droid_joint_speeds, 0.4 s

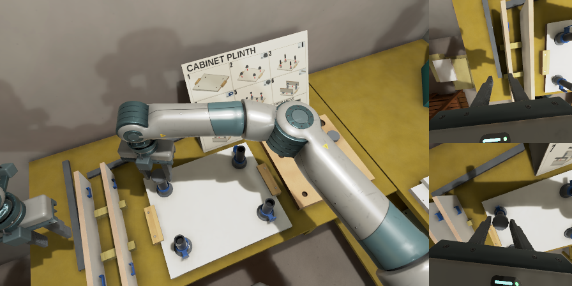R joints 97 -6 -86 68 -85 95 -79, 619 149 123, 0 0 -100, -46 -89 0, 53. L joints 131 63 -124 108 107 -88 39, 532 423 168, 0 0 -100, 0 -100 0, 44. Torso joints 604. Base. Camera 245 114 817, 50 -19 -84, -37 -93 -1

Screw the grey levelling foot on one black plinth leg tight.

[-0.02, -0.01, 0.04, -0.01, -0.03, 0.03, -1.94, 0.58, 0.00, 0.00, 0.00, 0.00, 0.00, 0.00, 0.00, 0.65, 0.000, 0.000, 0.000, 0.000]
